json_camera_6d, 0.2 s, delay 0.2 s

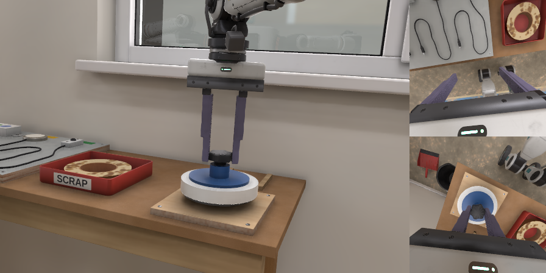R 28 33 678, -6 98 18, -99 -7 8, 41. L -478 -90 728, -6 98 18, 93 12 -36, 128. Base. Camera 253, 6 -98 -18
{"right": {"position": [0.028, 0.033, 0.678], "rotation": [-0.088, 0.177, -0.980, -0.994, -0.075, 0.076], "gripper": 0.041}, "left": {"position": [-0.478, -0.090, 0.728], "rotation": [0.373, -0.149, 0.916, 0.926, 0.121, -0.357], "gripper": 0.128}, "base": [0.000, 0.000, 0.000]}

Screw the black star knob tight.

{"right": {"position": [0.028, 0.033, 0.678], "rotation": [-0.769, 0.072, -0.635, -0.636, -0.179, 0.751], "gripper": 0.031}, "left": {"position": [-0.478, -0.090, 0.728], "rotation": [0.373, -0.149, 0.916, 0.926, 0.122, -0.357], "gripper": 0.128}, "base": [0.000, 0.000, 0.000]}
